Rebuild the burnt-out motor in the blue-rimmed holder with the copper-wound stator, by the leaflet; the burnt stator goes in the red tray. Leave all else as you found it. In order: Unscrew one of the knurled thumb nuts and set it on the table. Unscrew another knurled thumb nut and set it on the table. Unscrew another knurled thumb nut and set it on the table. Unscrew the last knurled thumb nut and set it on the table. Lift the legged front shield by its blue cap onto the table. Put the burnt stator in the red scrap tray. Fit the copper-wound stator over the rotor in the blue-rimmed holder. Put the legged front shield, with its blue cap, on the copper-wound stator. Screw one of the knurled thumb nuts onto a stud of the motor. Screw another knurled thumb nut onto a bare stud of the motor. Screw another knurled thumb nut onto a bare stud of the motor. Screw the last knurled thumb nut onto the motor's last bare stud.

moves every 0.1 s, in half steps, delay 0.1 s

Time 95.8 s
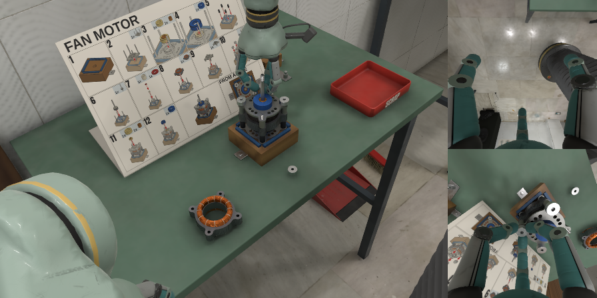C546 R511636431500600500464500407014t500484645i512507645m487508646e581575437 L467610286500600500536500593142t500582647i571459647m429459647e508557228

R502496501500342500500t500504498i493495496m508496496
R502496501500348500500t500504498i495496497m507497497
R502498501500388500500t500501499i498499499m502499499
R500496500499444502500t500499500i499500500m500499500
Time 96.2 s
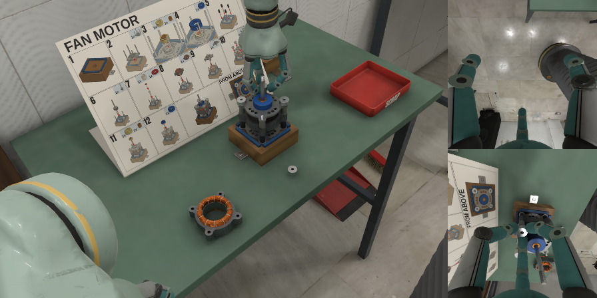C546 R511636431501600500542500409015t500484645i513508645m487508646e581573436 L467610286500600500536500593142t500582647i571459647m429459647e508557228

R501498498500522500500t500499500
R503498499500586500500t500501500m501500500
R503498499502630501500t500501500i499498499
R503498499502650501500i498499499m501499499
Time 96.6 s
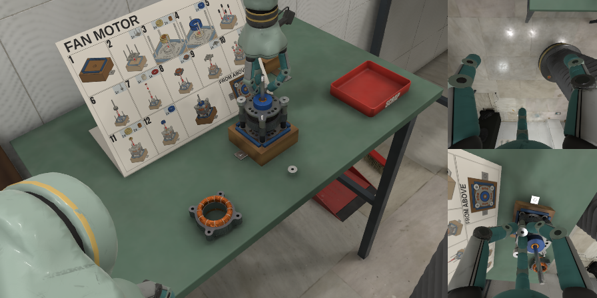C546 R511636431500600500515500401017t500483645i514508646m486509646e581574436 L467610286500600500536500593142t500582647i571459647m429459647e508557228

R503498499500658500500
R504498498500652500500t500499501i498501500
R501498498500612500500t500502499i494498498m505496498
R501498498500556500500t500506497i490495495m510493495
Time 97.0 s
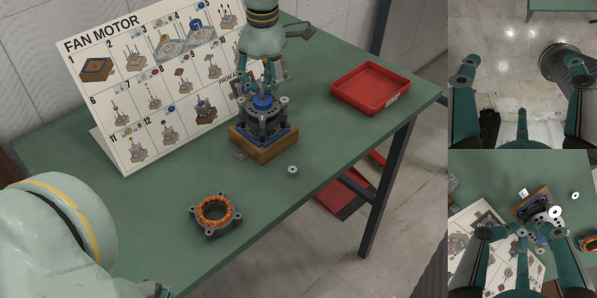C546 R511636431500600500445500416017t500483646i515508646m486509646e581576437 L467610286500600500536500593142t500582647i571459647m429459647e508557228

R503498499500478500500t500508496i488494494m511492494
R503498499500414500500i488497495
R503496499500370500500t500507497i489497495
R503496499500350500500t500506498i491496496m509494495
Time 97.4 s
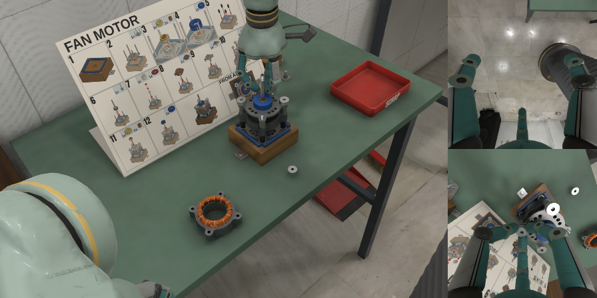C546 R511636431500600500464500407014t500484645i512508645m488507646e581575437 L467610286500600500536500593142t500582647i571459647m429459647e508557228

R502496501500342500500t500507497i491494495m511494494
R502496501499348502500t500505498i493495496m508495496
R502498501499388502500t500502499i497498499m503498499
R502496501500444500500t500499500i500501500m499500500
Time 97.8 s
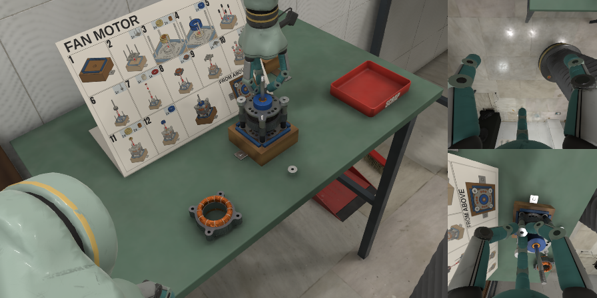C546 R511636431501600500536499407014t500484645i513508646m488508646e581573436 L467610286500600500536500593142t500582647i571459647m429459647e508557228

R503498499500522500500
R501498498500586500500i499499499
R501498498502630501500
R503498499502650501500
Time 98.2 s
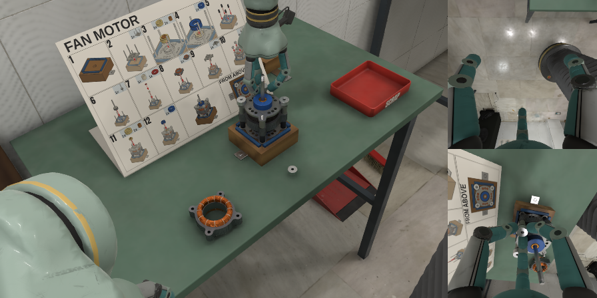C546 R511636431500600500515500401017t500483645i514508646m486509646e581574436 L467610286500600500536500593142t500582647i571459647m429459647e508557228

R503498499500658500500m501498499
R504498498500652500500t500502501i500501500m503498500
R501498498500612500500m499500500
R503498499500556500500t500499500m500499500
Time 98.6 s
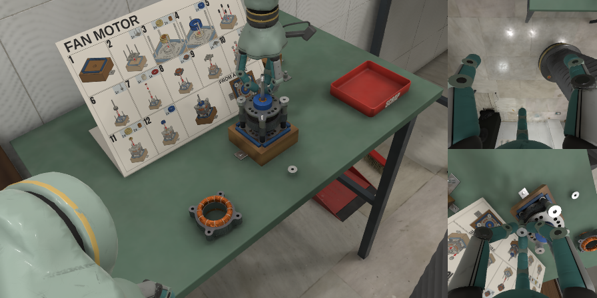C546 R510636431500600500445500416017t500483646i515508646m487509646e581576437 L467610286500600500536500593142t500582647i571459647m429459647e508557228

R503498499500478500500t500502498i494498498m504496497
R501498498500414500500t500506497i489497496m510494495
R501498498500370500500i490495495m510494495
R503496499500350500500t500504498i493495496m508497496
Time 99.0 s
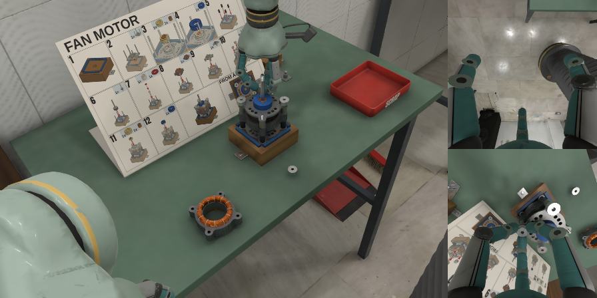C546 R510636431500600500464500407015t500484645i513508646m486507646e581575437 L467610286500600500536500593142t500582647i571459647m429459647e508557228

R503496499500342500500t500504498i492494496m509497496
R503496499500348500500i493496497m507498497
R503498499500388500500t500501500i498499499m502499499
R503496499500444500500t500499500i500501500m499500500
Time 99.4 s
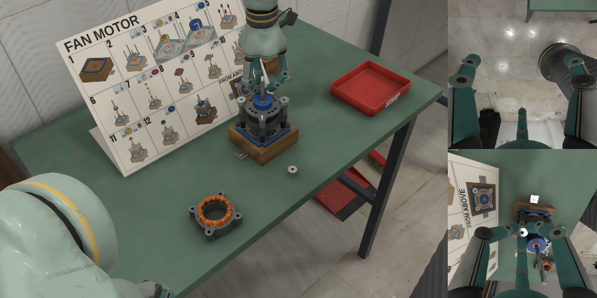C546 R511636431501600500536500407015t500484645i514507646m486507646e581573436 L467610286500600500536500593142t500582647i571459647m429459647e508557228

R503498499500522500500
R503498499500588500500
R503498499500630500500
R503498499500650500500
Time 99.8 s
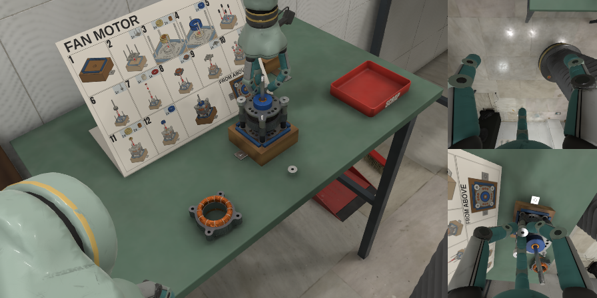C546 R511636431501600500525500403018t500483645i514508646m485507646e581573436 L467610286500600500536500593142t500582647i571459647m429459647e508557228

R501498498502656501500t500501500i499499499
R501498498502652501500t500502501i500501500m500501500
R503498499500612500500
R504496498500556500500t500500499i497499499m502500499
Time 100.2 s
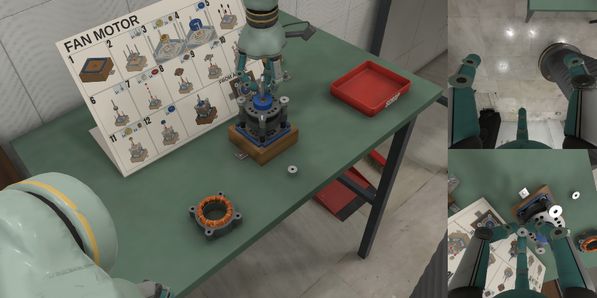C546 R510636431500600500440500420018t500483647i516508646m485508646e581576437 L467610286500600500536500593142t500582647i571459647m429459647e508557228

R504498498500478500500t500504497i492497496m507497497
R501498498500412500500t500507496i488495494m511494494
R501496498500370500500t500504499i492497497m508496497
R501496498500352500500i493496497m507497497
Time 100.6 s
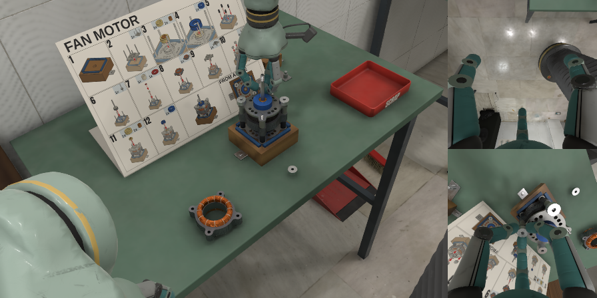C546 R511637431501600500464500407015t500484645i513507645m486507645e581575437 L467610286500600500536500593142t500582647i571459647m429459647e508557228

R501496498499350502500t500505498m508497496
R501496498499362502500t500506497i491495495m510496495
R501496498500400500500t500507497i490494495m511496495
hold
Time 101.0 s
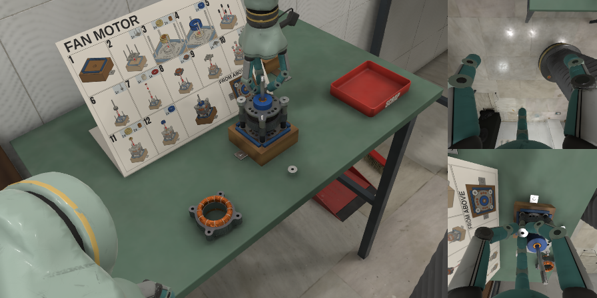C546 R511636431500600500532500405014t500485645i514507645m487507645e581574437 L467610286500600500536500593142t500582647i571459647m429459647e508557228

Rt500505498i492495496m509496496
Rt500503499i493497497m507497497
Rt500503498
hold
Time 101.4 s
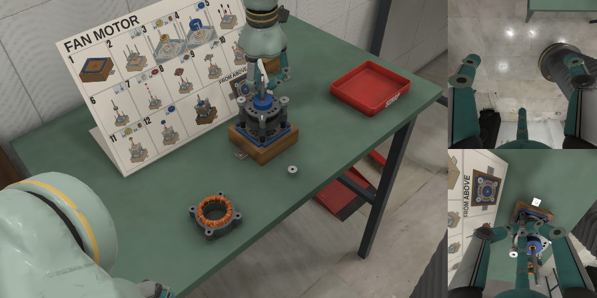C546 R511636431501600500546500411015t500484645i514507646m487507646e581573436 L467610286500600500536500593142t500582647i571459647m429459647e508557228

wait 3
R502496497
hold
hold
Rt500503499i495497498m505498498
R501496498500506500500t500501499i498499499m502499499
R501496498500542500500t500499500i500501500m500501500
R501496498500582500500t500500499m500501500
R502496497500620500500t500501500i499500500m500499500
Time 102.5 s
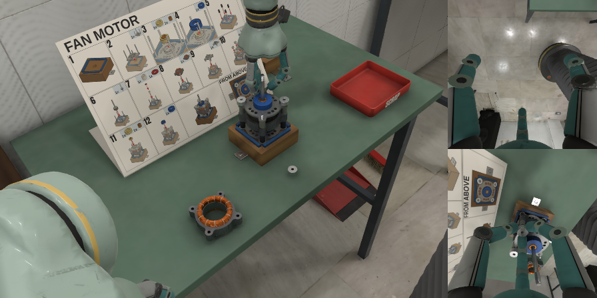C546 R510636431501600500542500409017t500483645i515507646m486508646e581573436 L467610286500600500536500593142t500582647i571459647m429459647e508557228

R502498497500642500500t500501500m500499500
R503498499500654500500
R503500499500650500500t500497501i499502500m502499501
R504498498500610500500m503499501
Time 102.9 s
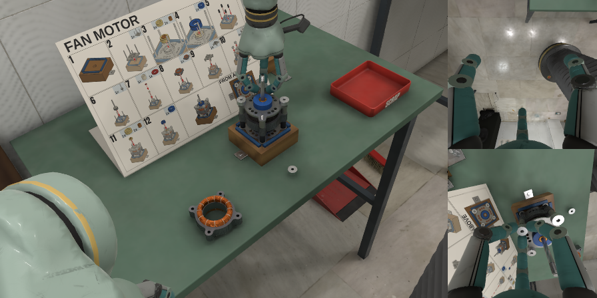C546 R510636431500600500463500407017t500483646i516507646m486508646e581576437 L467610286500600500536500593142t500582647i571459647m429459647e508557228

R504498498500556500500m504498500
R503498499500478500500t500501500i497501499m502499499
R501498498500414500500t500505498i492499497m507495496
R501498498500370500500t500509497i488496495m511493493
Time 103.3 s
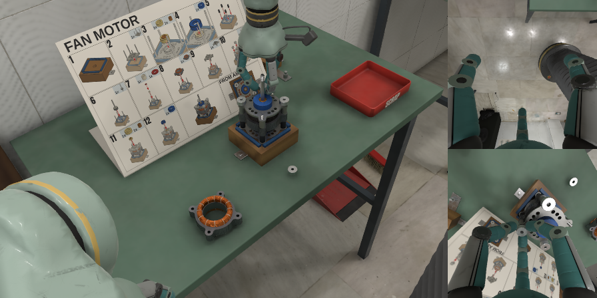C546 R510636431500600499436500423018t500481646i515507646m487508647e581576437 L467610286500600500536500593142t500582647i571459647m429459647e508557228

R503498499500350500500t500509496i488494494m513493492
R503496499499342502500m513495493
R503496499499348502500t500505498i492495496m510497496
R503496499499388502500t500501500i497498499m503499499
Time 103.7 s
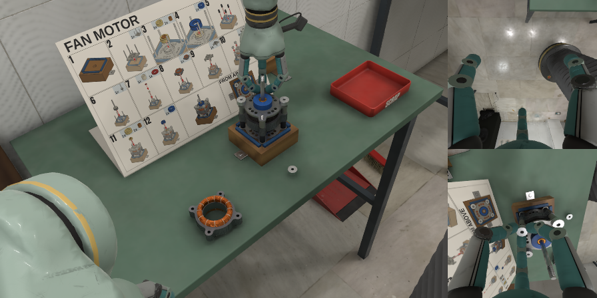C546 R510636431501600499517499401014t500483645i513508646m488505646e581573436 L467610286500600500536500593142t500582647i571459647m429459647e508557228

R501496498502444501500t500499500i501500500m499500500
R501496498502522501500t500499500
R503498499502588501500
R503498499500632500500
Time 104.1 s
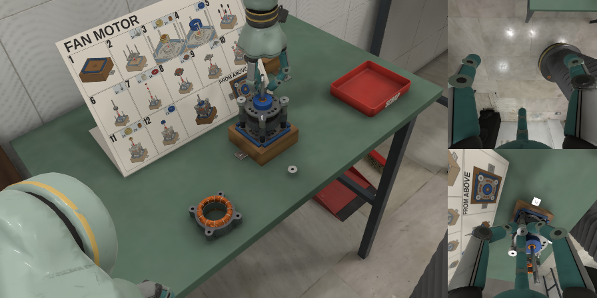C546 R510636431500600500546500411017t500482646i514509646m486506647e581573436 L467610286500600500536500593142t500582647i571459647m429459647e508557228

R503498499500650500500
R503498499500656500500
R503498499500652500500t500503501i500501500m501501500
R503498499500612500500t500499500
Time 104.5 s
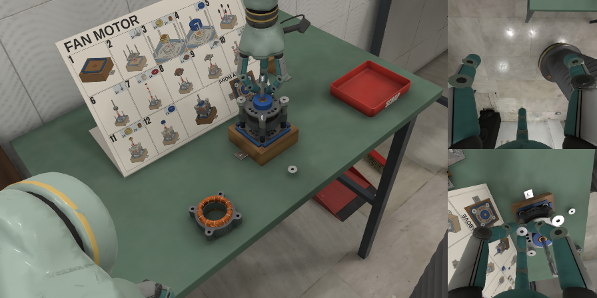C546 R510636431500600500473500404018t500482646i515508646m486506647e581575437 L467610286500600500536500593142t500582647i571459647m429459647e508557228

R503498499500556500500t500503498i495498498m506498497
R501498498500478500500t500506497i490496496m510494495
R501498498500414500500t500508497i488495495m513492493
R501496498500370500500t500504499i493497497m509495496
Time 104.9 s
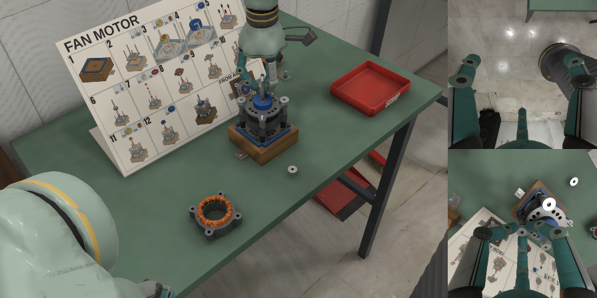C546 R510636431500600500441500419015t500483645i514506645m487507646e581576437 L467610286500600500536500593142t500582647i571459647m429459647e508557228

R503496499500350500500t500504498
R503496499500342500500t500505497i492497496m509496495
R503498499500348500500t500504498i493497497m508496496
R501498498500388500500t500501500i498499499m503498499
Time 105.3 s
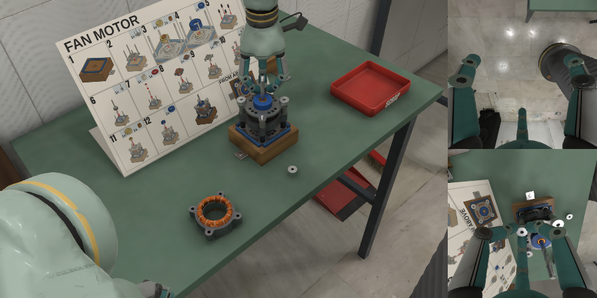C546 R511636431501600500516500401015t500484645i514506646m488507646e581573436 L467610286500600500536500593142t500582647i571459647m429459647e508557228

R501496498499444502500t500499501i501500500m499500500
R501498498500522500500
R503498499500586500500
R503498499500630500500
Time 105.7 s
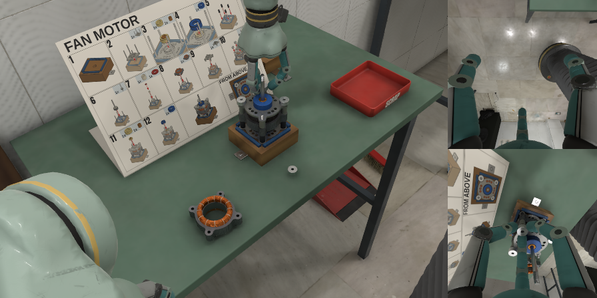C546 R510636431500600500546500411018t500482646i516507646m487507647e581573436 L467610286500600500536500593142t500582647i571459647m429459647e508557228

R503498499500650500500
R503498499500658500500
R503498499500652500500i496501500m504498500
R503498499500612500500i496500500
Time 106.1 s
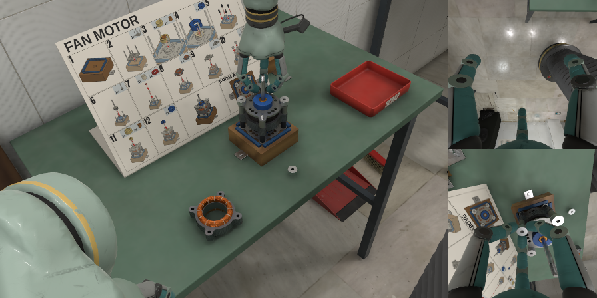C546 R510636431500600500463500407018t500482646i516507646m486508647e581576437 L467610286500600500536500593142t500582647i571459647m429459647e508557228

R503496499500556500500t500501500i498501500m502499499
R503498499500478500500t500505498i495498497m506495496
R503498499500414500500t500509496i490497495m510491493
R503498499500370500500t500509495i490496494m511490492
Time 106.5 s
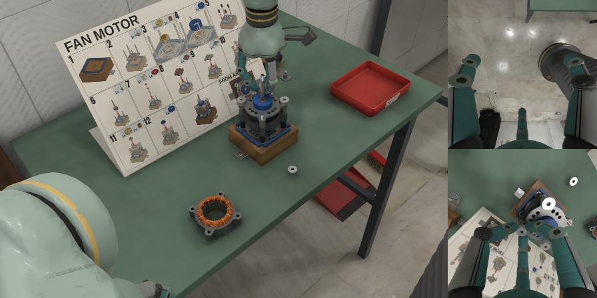C546 R510636431500600499436500423016t500483646i514506646m488509647e581577437 L467610286500600500536500593142t500582647i571459647m429459647e508557228

R503496499500350500500t500508496i491494495m511492493
R503496499500342500500
R503496499499348502500t500506498i494495497m508494496
R503496499499388502500t500502500i498498499m503498499
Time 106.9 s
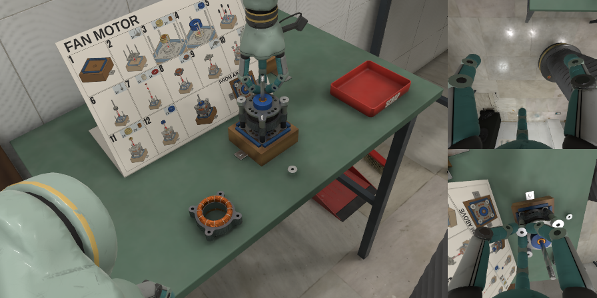C546 R510636431501600500506500400014t500484645i513507645m488507646e581574436 L467610286500600500536500593142t500582647i571459647m429459647e508557228

R500496500501444503500t500499500i500501500m499500500
R500496500502522501500
R501498498500586500500
R503498499500630500500
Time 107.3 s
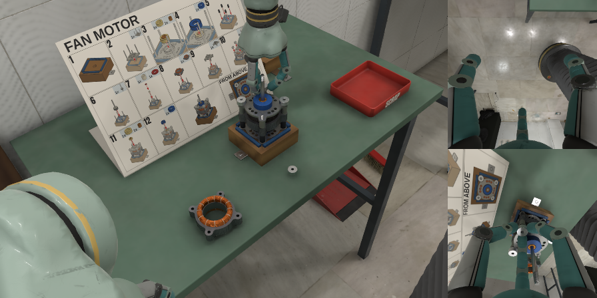C546 R510636431500600500541500409017t500483646i514509646m487509647e581573436 L467610286500600500536500593142t500582647i571459647m429459647e508557228

R503498499500650500500i499499499
R503498499500658500500e492512497
R504498498500652500500t500498501i500501500
R503498499500612500500t500502500i496498499m505497498
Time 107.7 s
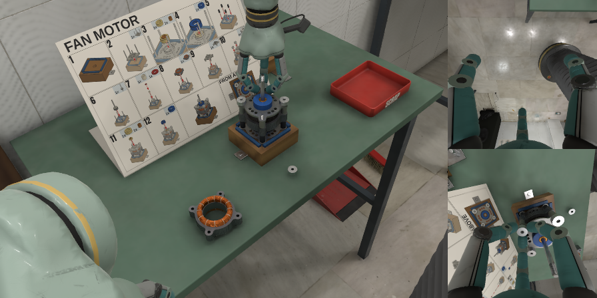C546 R510636431500600500473500404017t500482646i515508646m487508646e581575437 L467610286500600500536500593142t500582647i571459647m429459647e508557228

R503498499500556500500t500506497i492495496m509494495
R503498499500478500500t500508497i491496496m510493495
R503498499500414500500t500505498i493498497m507494496
R503496499500370500500
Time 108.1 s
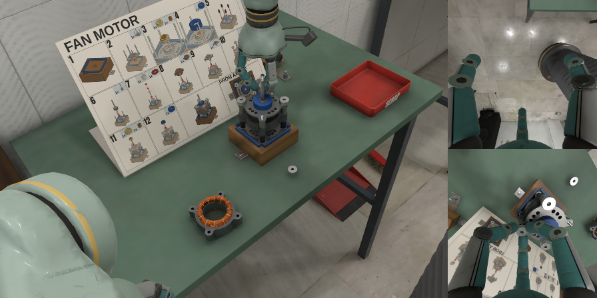C546 R510636431500600500436500423015t500483646i514507645m488508646e581576437 L467610286500600500536500593142t500582647i571459647m429459647e508557228

R503496499500350500500i493496497m508494496
R503496499500342500500t500506497i493494496m510495494
R503498499500348500500t500505498i494495497m508496496
R503496499500388500500t500501499i498498499m503499499
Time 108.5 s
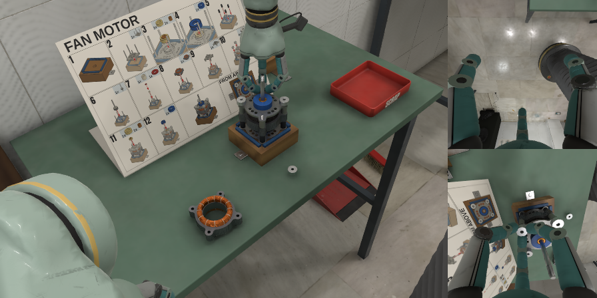C546 R510636431501600500506500400014t500483646i512508645m488507646e581573436 L467610285500600500536500593142t500582647i571459647m429459647e508557228

R502496501500444500500t500499500i501500500m499500500
R502498501500522500500
R503498499500588500500
R503498499502630501500
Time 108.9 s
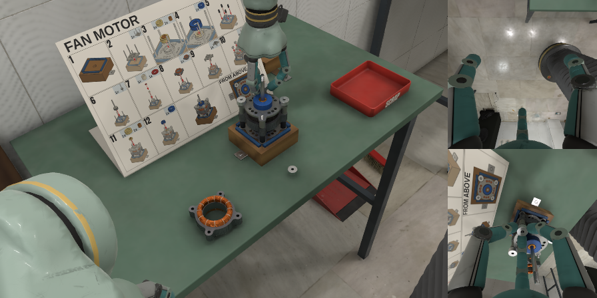C546 R510636431501600500546499411017t500483646i513510646m486507646e581572436 L467610286500600500536500593142t500582647i571459647m429459647e508557228

R503498499502650501500
R501498498500656500500i498500499
R501498498500652500500t500499500i499500500
R503498499500612500500t500503499i495497498m506497497
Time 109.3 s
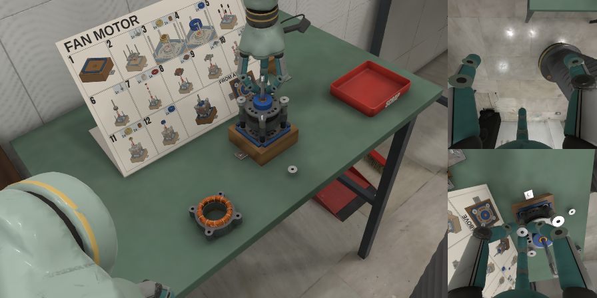C546 R510636431500600500473500404018t500482646i514509646m486508646e581574437 L467610286500600500536500593142t500582647i571459647m429459647e508557228

R503496499500556500500t500507498i491494496m510494495
R504496498500478500500t500507497i491496496
R504496498500414500500t500505498i493499497m506495497
R504496498500370500500t500504498
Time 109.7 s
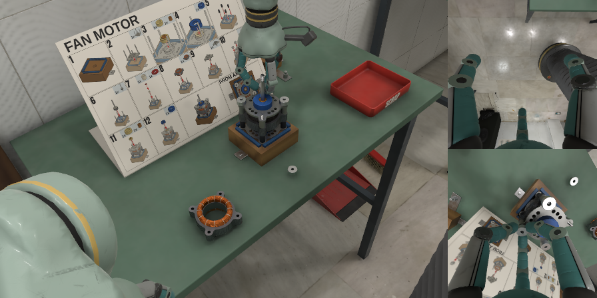C546 R510636431500600500436500423015t500483646i514507645m488507646e581576437 L467610286500600500536500593142t500582647i571459647m429459647e508557228

R502496497500350500500i494497497m507496496
R503496499500350500500t500505498i493495496m510497495
R503498499499362502500t500506498i492494496m511497495
R503496499499402502500t500507497i491493495m512496494
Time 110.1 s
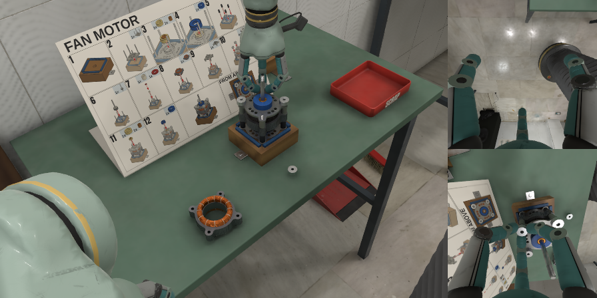C546 R510636431501600500505500400015t500483645i512509645m487506646e581573436 L467610286500600500536500593142t500582647i571459647m429459647e508557228

R503496499500444500500
Rt500505498i493494496m510497496
Rt500503499i495495497m508498497
hold
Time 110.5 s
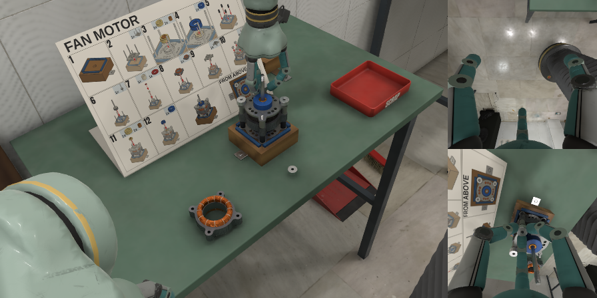C546 R510636431501600500546500411014t500484645i513509645m487506646e581572436 L467610286500600500536500593142t500582647i571459647m429459647e508557228

Rt500503498i494495497m508498496
Rt500503498i495497497m506499497
Rt500501499i498499499m502499499
R503498499500508500500t500499500i501500500m499500500
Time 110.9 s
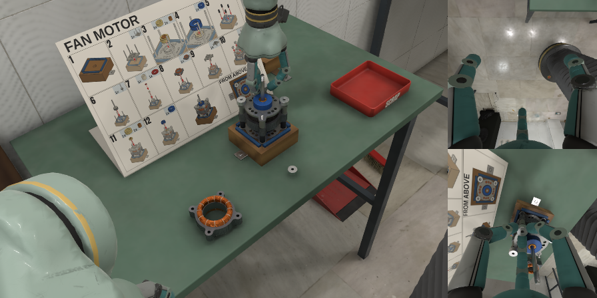C546 R510636431501600500547500412016t500483645i513509646m487507646e581572436 L467610286500600500536500593142t500582647i571459647m429459647e508557228

R503498499500542500500
R503498499500582500500
R503498499500620500500
R503498499500642500500
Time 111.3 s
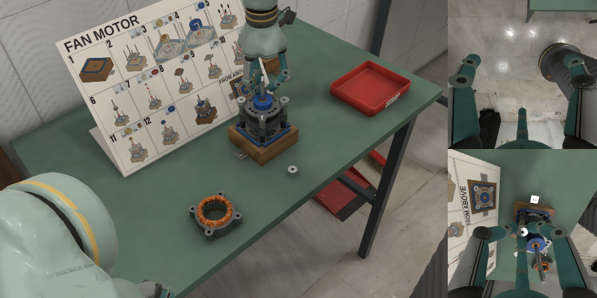C546 R510636431501600500522500403018t500482645i515509646m486507646e581572436 L467610286500600500536500593142t500582647i571459647m429459647e508557228

R501498498502654501500i498500500
R501498498502650501500t500502501i498499500m500501500
R504498498500610500500i497498500
R504496498500556500500t500499500i499499499m502499499
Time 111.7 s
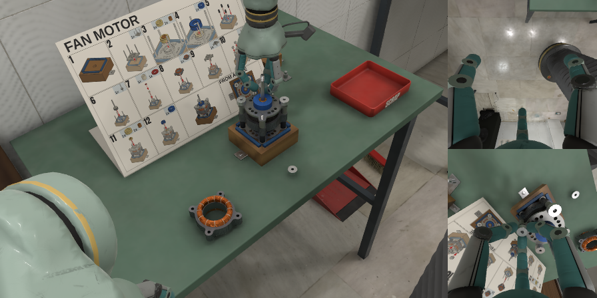C546 R510636431500600500445500416018t500482646i515508646m486508646e581575437 L467610286500600500536500593142t500582647i571459647m429459647e508557228

R501496498500478500500t500504498i493498497m507496497
R501498498500414500500t500507496i489496494m511493494
R501498498500370500500t500504498i493497497m508495496
R501496498499350502500m507497497
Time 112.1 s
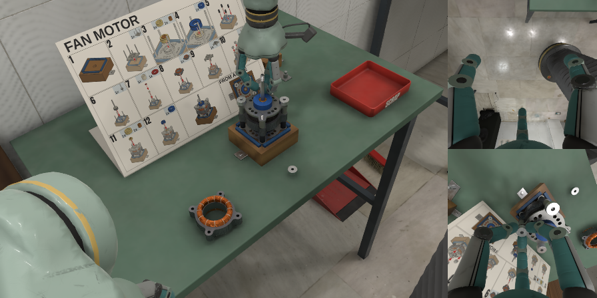C546 R510636431501600500455500411015t500483646i513507645m487507646e581575437 L467610286500600500536500593142t500582647i571459647m429459647e508557228

R501496498499342502500t500505498i492496496m508496496
R501496498500348500500t500504498i494497497m507497497
R501496498500388500500t500501499i498499499m502499499
R501496498500444500500t500499500i500501500m499500500
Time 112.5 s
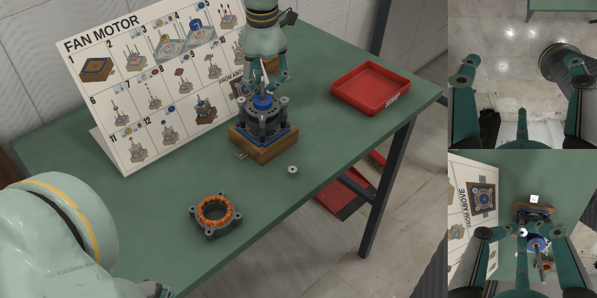C546 R511636431501600500542500409016t500483645i514507646m487507646e581572436 L467610286500600500536500593142t500582647i571459647m429459647e508557228

R501496498500522500500i499500500
R503498499500586500500i499499500
R503498499500630500500
R503498499500650500500i498499499
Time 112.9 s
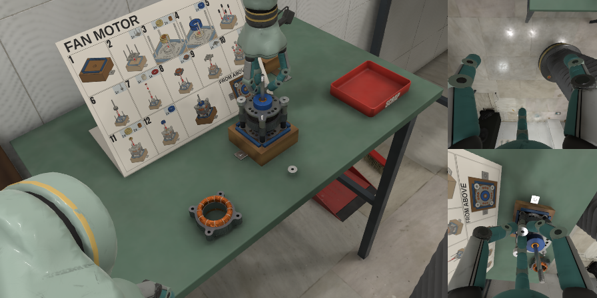C546 R510636431501600500515499401018t500482646i516507647m486507646e581573436 L467610286500600500536500593142t500582647i571459647m429459647e508557228

R503498499502658501500t500501500i497499499m501499500
R503498499502652501500t500498501i499501500m499501501
R504498498500612500500t500502499i494499498m504498498
R503496499500556500500t500506497i490496495m509496495
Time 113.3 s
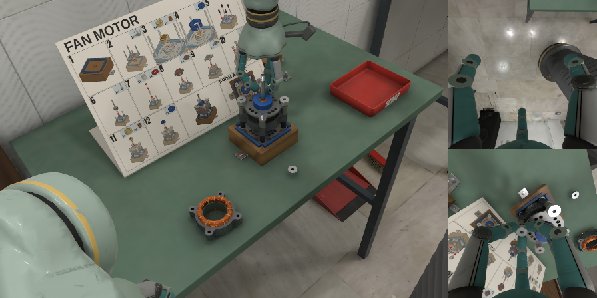C546 R510636431500600500445500416018t500481646i515507646m486508646e581575437 L467610286500600500536500593142t500582647i571459647m429459647e508557228

R503498499500478500500t500507497i489495495m510494495
R503498499500414500500t500504499i492497497m507495497
R503496499500370500500m506495497
R503496499500350500500
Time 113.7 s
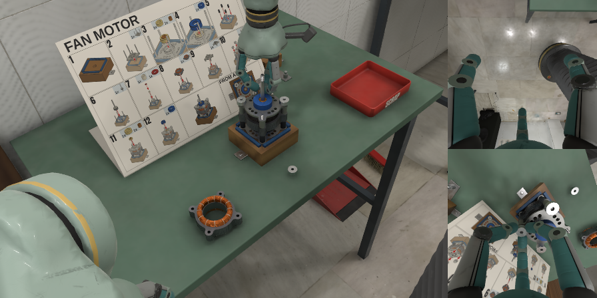C546 R510636431500600500455500411015t500483645i513507646m487507646e581575437 L467610286500600500536500593142t500582647i571459647m429459647e508557228

R502496501500342500500t500505498i493495496m507496496
R500498500500348500500t500504498i494496497m506497497
R500498500500388500500t500501499i498499499m502499499
R500496500500444500500t500499500i501500500m499500500
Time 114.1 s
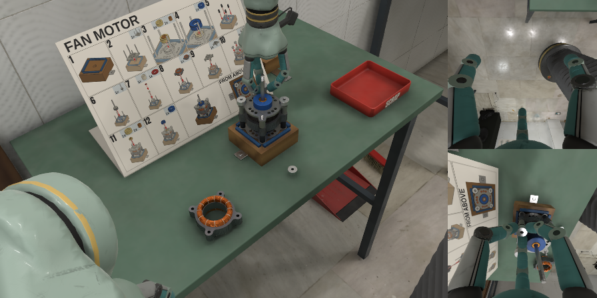C546 R511636431501600500536500407015t500483645i513507646m487508646e581573436 L467610286500600500536500593142t500582647i571459647m429459647e508557228

R500498500500522500500
R501498498500586500500
R503498499502630501500
R503498499502650501500t500501500i498499499
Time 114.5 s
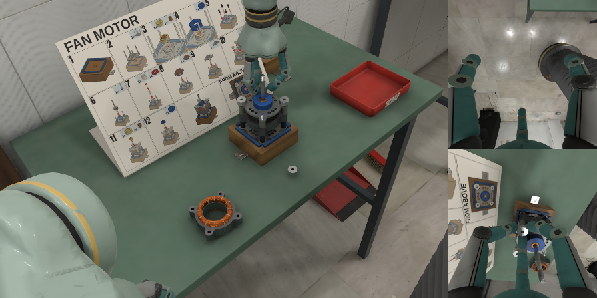C546 R510636431501600500525500403018t500483645i516508647m486508646e581572436 L467610286500600500536500593142t500582647i571459647m429459647e508557228

R503498499502658501500
R504498498500652500500t500498501i499501500m502499501
R502496497500612500500t500497501m501500501
R503498499500556500500t500502499i495498498m503498498
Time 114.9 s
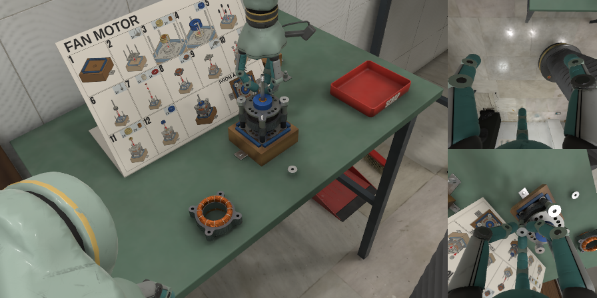C546 R510636431500600500440500420019t500481646i515507646m486508647e581576437 L467610286500600500536500593142t500582647i571459647m429459647e508557228

R503498499500478500500t500507498i491496496m508495495
R503498499500414500500t500509496i488495494m511493493
R503496499499370502500t500505498i492497496m507495496
R503496499499350502500i493496496m507496496
